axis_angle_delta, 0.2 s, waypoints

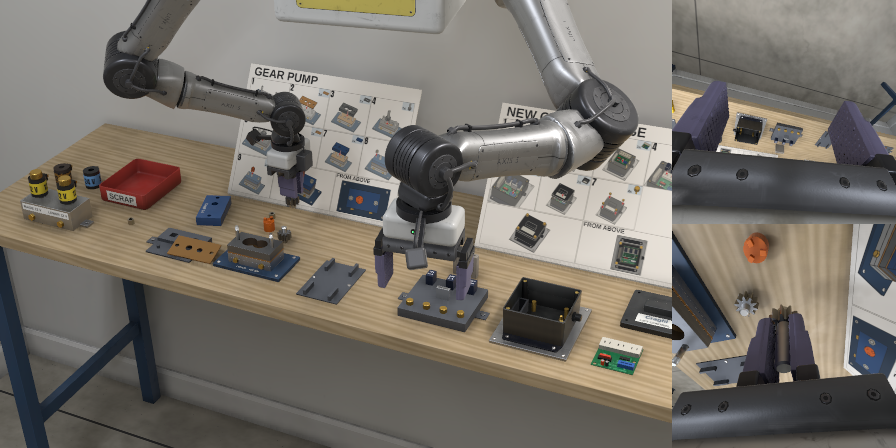R -123 -231 103, 0 0 -100, -99 17 0, 13. L 585 258 414, 0 0 -100, 0 -100 0, 94. Base. Camera 1737 584 1206, -80 -31 -51, -34 94 -4

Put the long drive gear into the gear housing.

right position: 6.4 -1.8 1.3; rotation: 0.00 0.00 1.00 1.5; gripper: 0.0
left position: 0.0 0.0 0.0
base: 0.0 0.0 0.0
